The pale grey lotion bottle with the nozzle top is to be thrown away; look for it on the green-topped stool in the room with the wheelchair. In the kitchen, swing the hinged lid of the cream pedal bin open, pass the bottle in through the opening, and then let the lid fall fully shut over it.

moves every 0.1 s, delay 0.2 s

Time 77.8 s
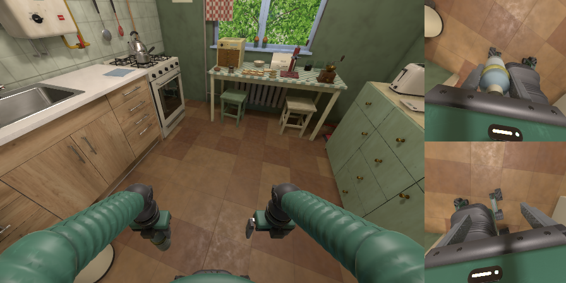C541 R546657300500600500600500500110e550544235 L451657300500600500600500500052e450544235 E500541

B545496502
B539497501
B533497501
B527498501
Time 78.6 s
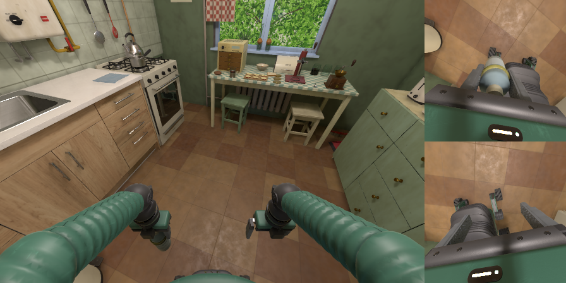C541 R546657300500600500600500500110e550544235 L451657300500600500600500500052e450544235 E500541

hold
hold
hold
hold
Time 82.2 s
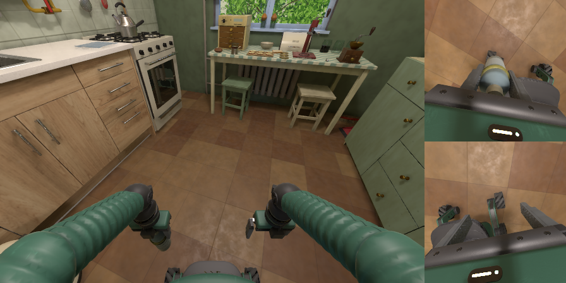C541 R546657300500600500600500500110e550544236 L451657300500600500600500500052e450544236 E500541

hold
hold
B501500501
B503499506
B506498512
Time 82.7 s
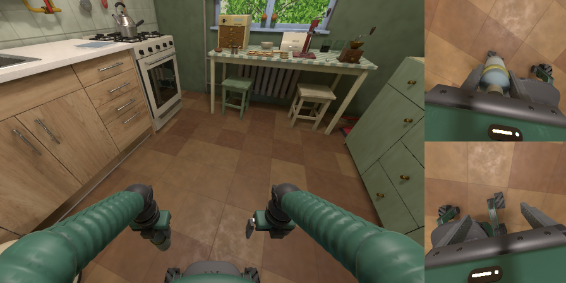C541 R546657300500600500600500500110e550544236 L451657300500600500600500500052e450544236 E500541

B510496518
B514495524
B517494530
B520493536
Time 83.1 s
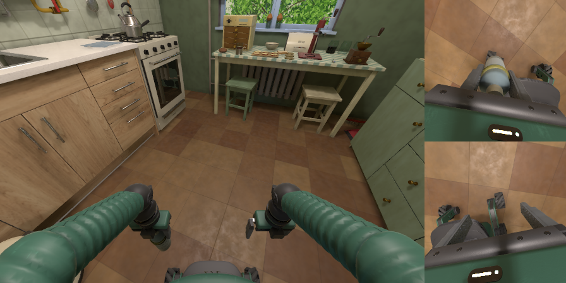C541 R546657300500600500600500500110e550544236 L451657300500600500600500500052e450544236 E500541

B523492541
B527491546
B530491552
B532490557
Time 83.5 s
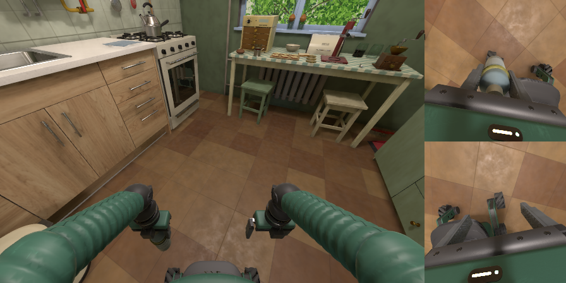C541 R546657300500600500600500500110e550544236 L451657300500600500600500500052e450544236 E500541

B534489561
B537488565
B540488569
B541488573
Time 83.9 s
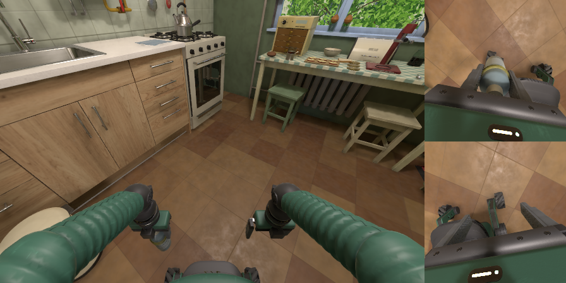C541 R546657300500600500600500500110e550544236 L451657300500600500600500500052e450544236 E500541

B543488575
B544487578
B546486580
B547486582
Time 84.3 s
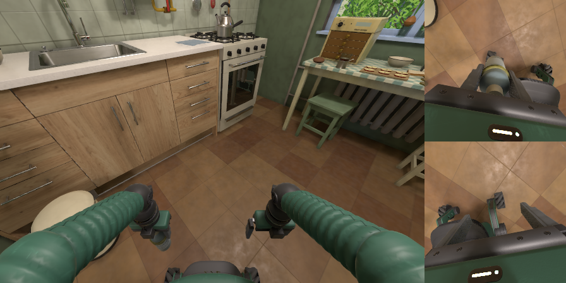C541 R546657300500600500600500500110e550544236 L451657300500600500600500500052e450544236 E500541

B547486583
B548486584
B548486585
B548486585
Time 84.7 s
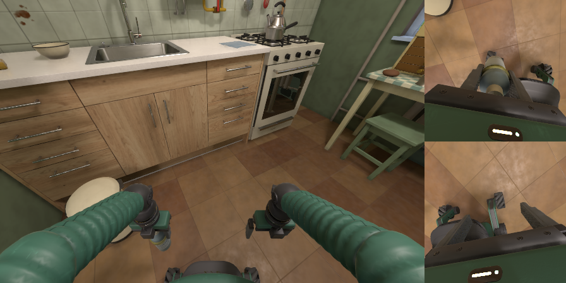C541 R546657300500600500600500500110e550544236 L451657300500600500600500500052e450544236 E500541

B548486584
B547487582
B546487581
B545487579
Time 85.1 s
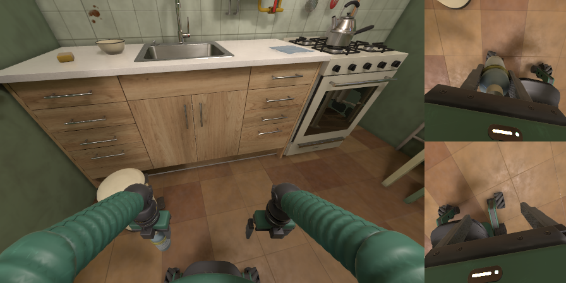C541 R546657300500600500600500500110e550544236 L451657300500600500600500500052e450544236 E500541

B544487577
B542487574
B540487571
B538488568
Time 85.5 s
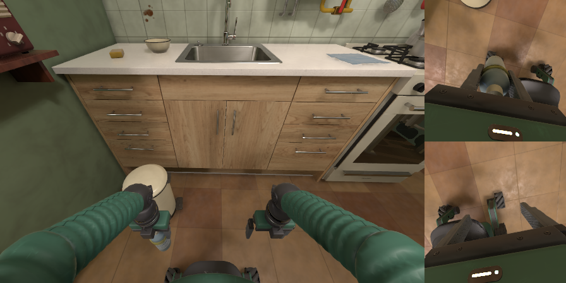C541 R546657300500600500600500500110e550544236 L451657300500600500600500500052e450544236 E500541

B536489564
B534490559
B531490554
B528491550
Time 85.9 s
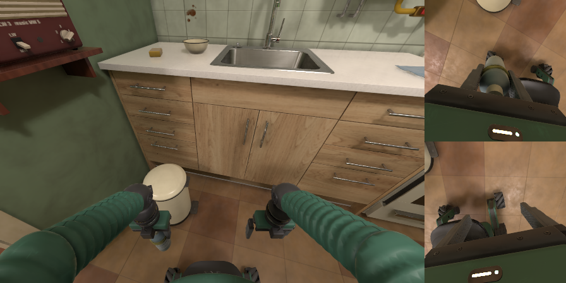C541 R546657300500600500600500500110e550544236 L451657300500600500600500500052e450544236 E500541

B525492545
B522493539
B519493533
B516494528
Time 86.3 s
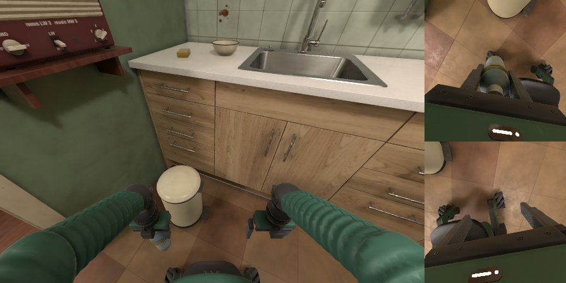C541 R546657300500600500600500500110e550544236 L451657300500600500600500500052e450544236 E500541

B512496522
B508497515
B505498509
B504499506
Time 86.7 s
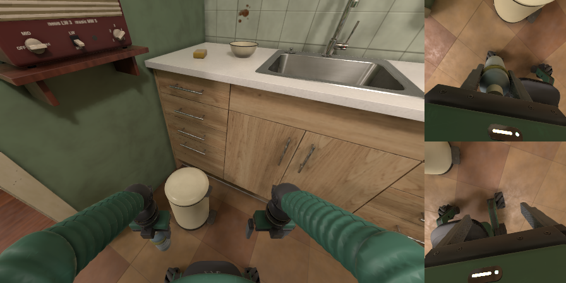C541 R546657300500600500600500500110e550544236 L451657300500600500600500500052e450544236 E500541

B510496513
B522491529
B534487545
B540485553
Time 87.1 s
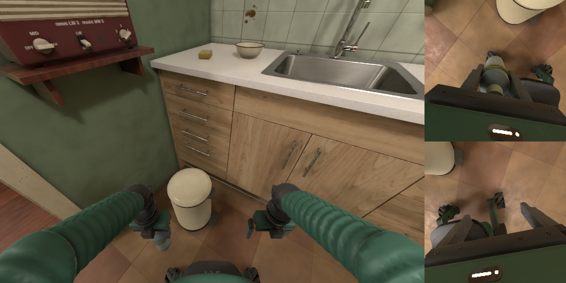C541 R546657301500600500600500500110e550544237 L451657300500600501600500500052e450544237 E500541

B539486551
B531489540
B517494522
hold
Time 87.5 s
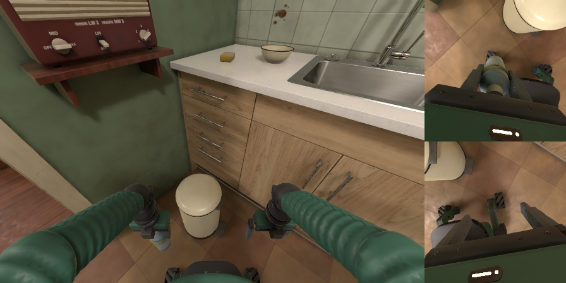C541 R546657300500600500600500500110e550544236 L451657300500600500600500500052e450544236 E500541

hold
hold
hold
hold
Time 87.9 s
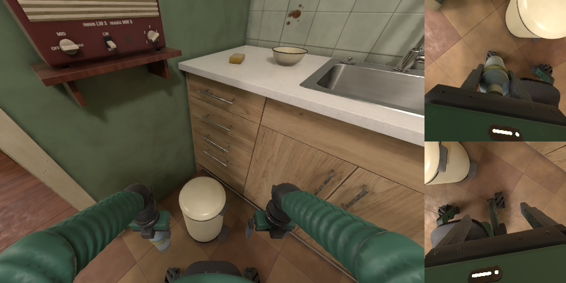C541 R546657300500600500600500500110e550544236 L451657300500600500600500500052e450544236 E500541

hold
R496503504501502503478
R492507509501504507500
R487512514502506511500
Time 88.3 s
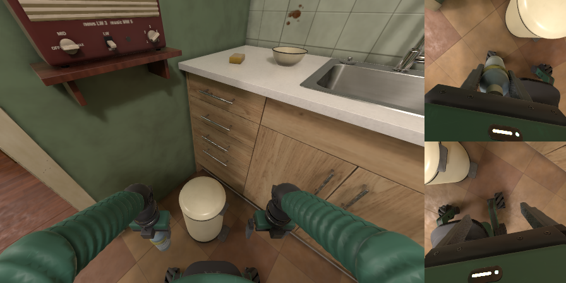C541 R546657300499600500600501500110e550544236 L451657300500600500600500500052e450544236 E500541

R483515519503507514500
R482516521503508516500
R481517522503508516500
R481517522504508516500
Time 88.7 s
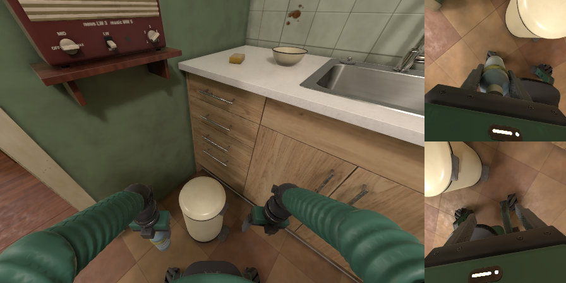C541 R540663307483598503598517491088e549544244 L451657300500600500600500500052e450544236 E500541

R482516522504509516500
R482516523504509516500
R482516523504509516500
R482515523504509517500
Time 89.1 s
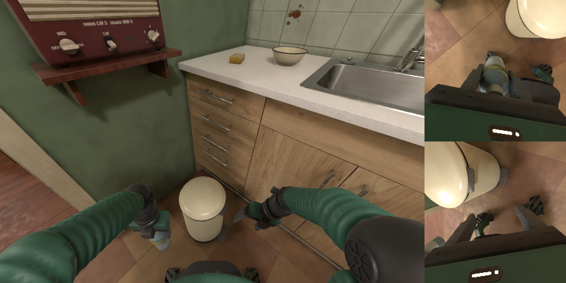C541 R532671316462592510590539481088e548547258 L451657300500600500600500500052e450544236 E500541

R481515523504509517500
R482515523504509516500
R483514523504509516500
R483514522504508516500
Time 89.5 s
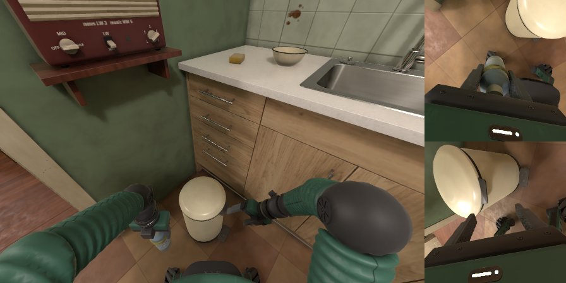C541 R525678326444581520576559472088e551554274 L451657300500600500600500500052e450544236 E500541

R484513521504508515500
R487510517504507512500
R490506512503505509500
hold
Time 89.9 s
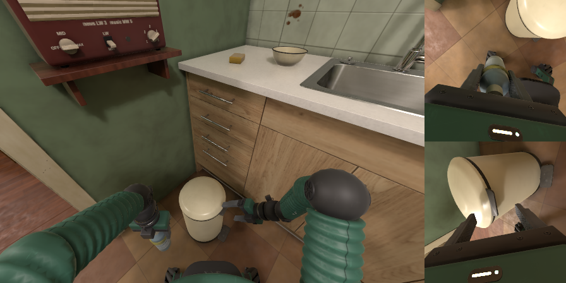C541 R518685335431566530558575467088e556564288 L451657300500600500600500500052e450544236 E500541

hold
hold
hold
R491500506500500501500
R482500512
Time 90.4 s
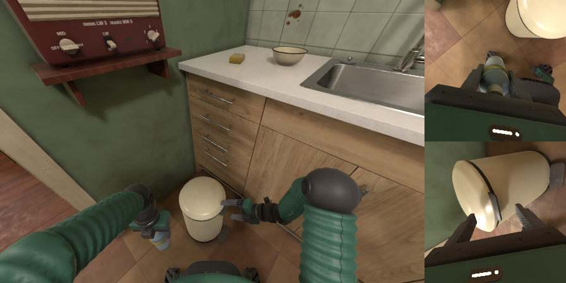C541 R516686337429562533552579467088e558569293 L451657300500600500600500500052e450544236 E500541

R478498515
R480493513
R488486508500500499500
R495479503
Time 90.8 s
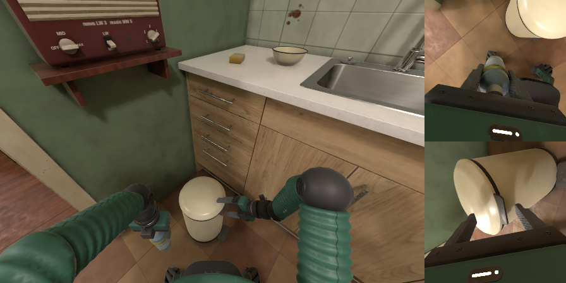C541 R510686341428561533552579467088e556570294 L451657300500600500600500500052e450544236 E500541

R498473501499500499500
R497468502499499499500
R494459503498499498500
R491451505498499497460
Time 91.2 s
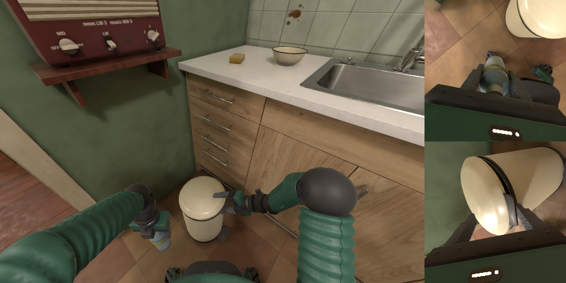C541 R507679343429563532553578466088e553565289 L451657300500600500600500500052e450544236 E500541

R486446508498499497460
R482446511497499497460
R478449514496499497473
R474452516496499496500
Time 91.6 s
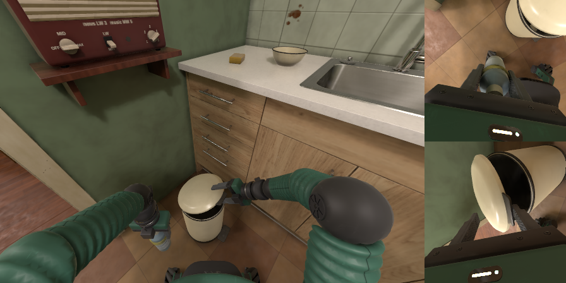C541 R504661345431567529557574464067e549554276 L451657300500600500600500500052e450544236 E500541

R470456519497499496500
R467459520497498496500
R464464522496499496500
R461469524496499497500
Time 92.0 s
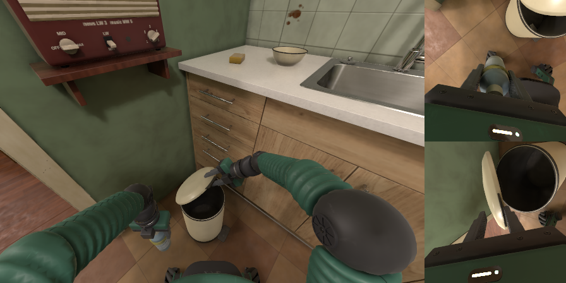C541 R493641352435572524562568461040e544551269 L451657300500600500600500500052e450544236 E500541

R459474526497500497500
R459478526497500497500
R462484524498500498500
R468488520499499499500
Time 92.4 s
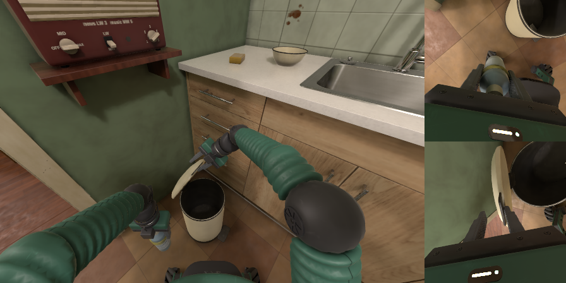C541 R477629362439577518567562458040e537556276 L451657300500600500600500500052e450544236 E500541

R475492516499500499500
R480493513499500500500
R488496507
R496497503
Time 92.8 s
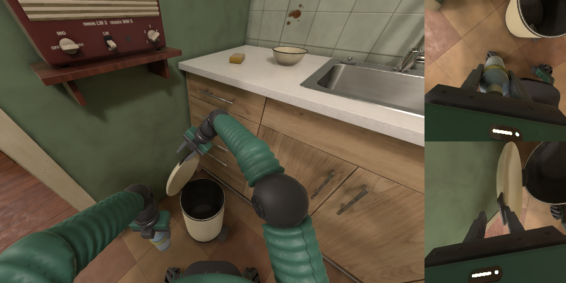C541 R464624370442580514569557456040e529565287 L451657300500600500600500500052e450544236 E500541

hold
hold
hold
L508498508503503500500
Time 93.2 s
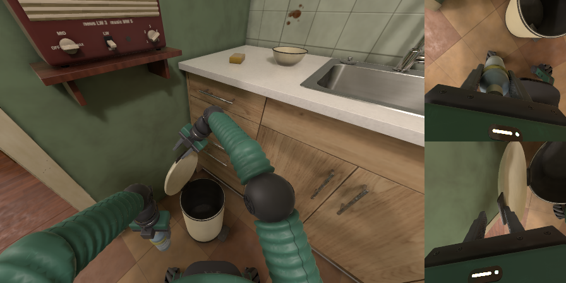C541 R461623373442580514569558456040e527569289 L451657300500600500600500500052e450544236 E500541

L517498517507506499500
L527497528510508498500
L534497535513511498500
L537497539514512498500
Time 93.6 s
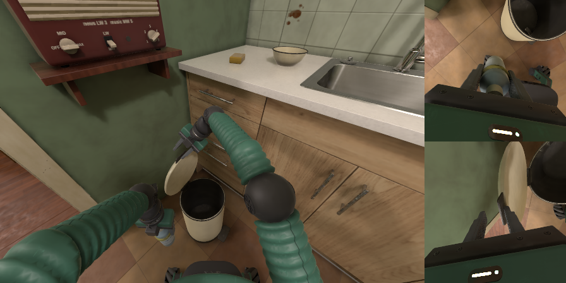C541 R461624373442580514569558456040e527568289 L456657305501600506600499495052e450544236 E500541

L538498540515512498500
L536502543514511497500
L533508545512509497500
L527515547508506498500
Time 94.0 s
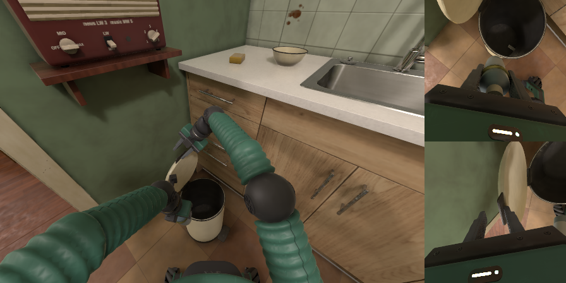C541 R461623373442580514569558456040e527568289 L471658321506597525598500478052e451544242 E500541

L521521546505503499500
L516528544
L513534539500500500500
L510540533496500502500
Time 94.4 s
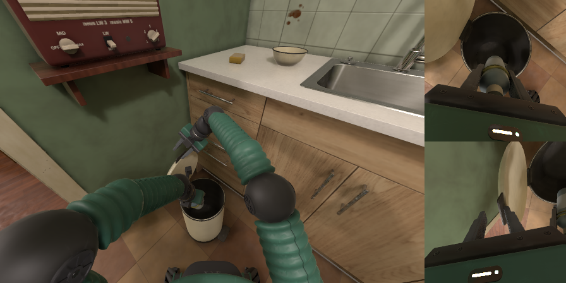C541 R461624372442580514569558456040e527568289 L481666340510594533596500471052e454548260 E500541

L507545527492500503500
L506548521490500503500
L504550517490500503500
L503550513490500504500
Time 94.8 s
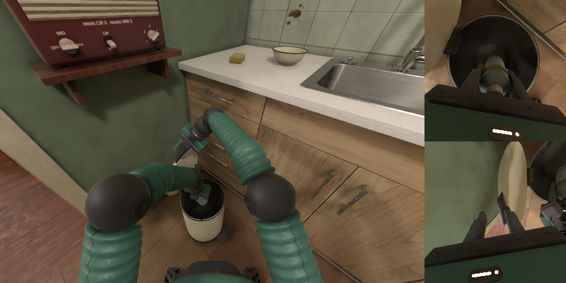C541 R461623372442580514569558456040e527568289 L485684353508597525596500471052e460560282 E500541

L502550509490500504500
L501550504491500503500
L500549501492500502500
L499547500494500502500
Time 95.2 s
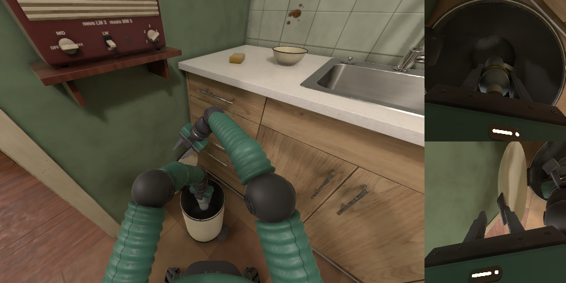C541 R461623372442580514569558456040e527568289 L487706358503600509596500470052e464579300 E500541

L499546499496500502500
L500545499498500501500
L500543499499500500500
L499540500
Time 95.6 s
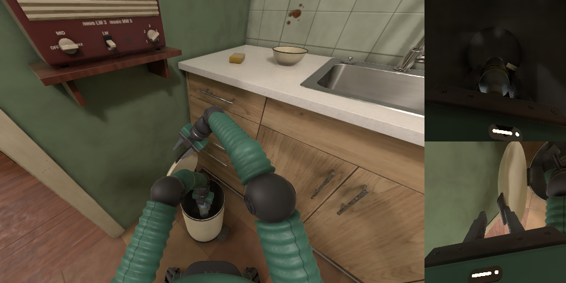C541 R461623372442580514569558456040e527568289 L487726358500600501596500470052e467598308 E500541

L499537500
L500528499
L500519499
L500513500
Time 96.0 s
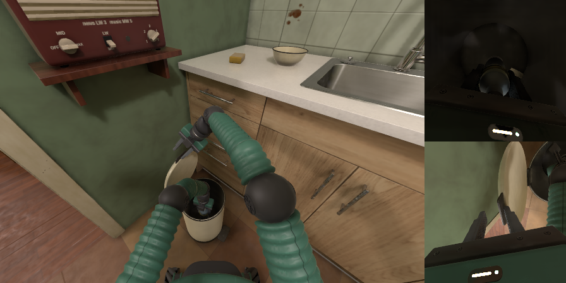C541 R461623372442580514569558456040e527568289 L487744358500600500596500470052e468614311 E500541

L499511500
L500506500
hold
hold
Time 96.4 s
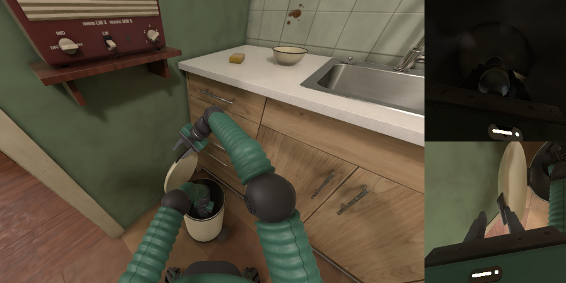C541 R461623372442580514569558456040e527568289 L486750358500600500596500470052e469621312 E500541

hold
hold
hold
L500497501
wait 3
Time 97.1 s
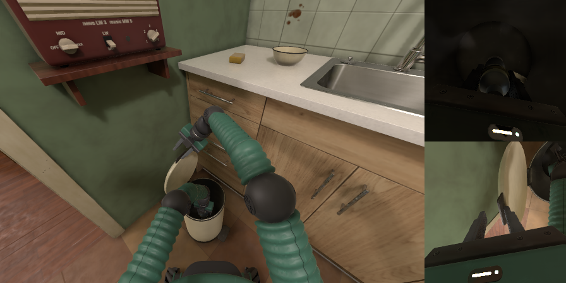C541 R461623372442580514569558456040e527568289 L487751359500600500596500470052e469622312 E500541

L500498500500500500526
hold
hold
hold
hold
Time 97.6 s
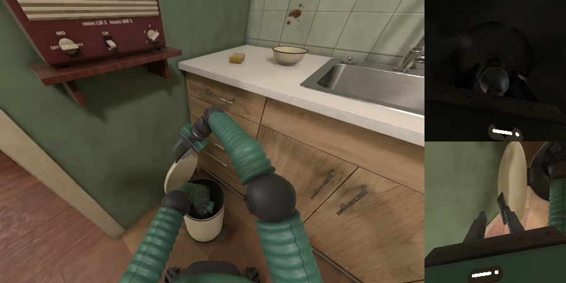C541 R461623372442580514569558456040e527568289 L487750359500600500596500470075e469622312 E500541

hold
L500492499
L500480499
L500464500
L499451500
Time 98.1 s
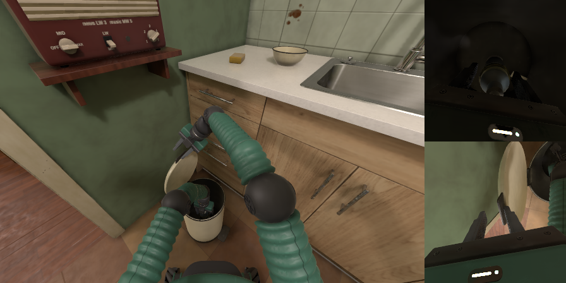C541 R461623372442580514569558456040e527568289 L487750358500600500596500470078e469621312 E500541

L499443499
L500441499501499500500
L500440498503499499500
L499440498507500498500
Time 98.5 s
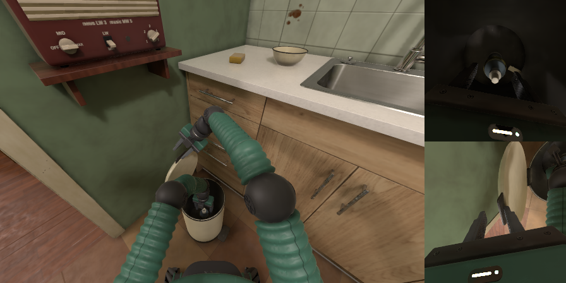C541 R461623372442580514569558456040e527568289 L486732359500600501596500470078e468604310 E500541

L498440496509500497500
L498441493511500497500
L497442489510500497500
L496443485509500497500
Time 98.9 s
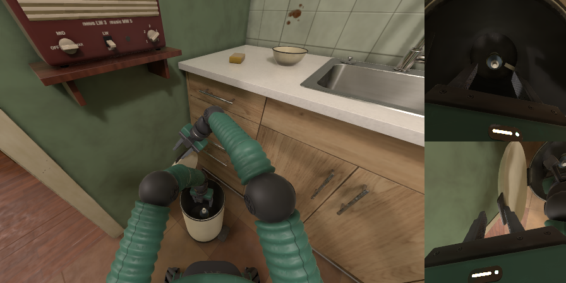C541 R461623372442580514569558456040e527568289 L486707358503599510596500471078e465581301 E500541

L493446480507500498500
L491449474505500499500
L486455467
L480463461498500500500
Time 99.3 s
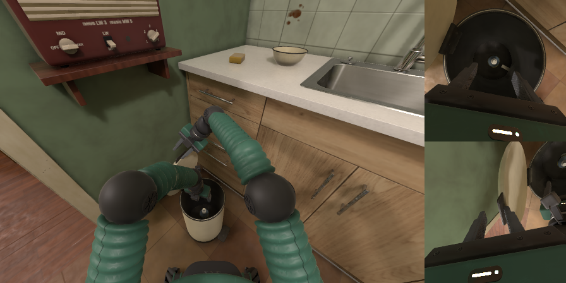C541 R461623372442580514569558456040e527568289 L484684352507597524596500471078e460561284 E500541

L474473456494500502500
L471481452491500503500
L469486450490500503500
L468487449489500503500
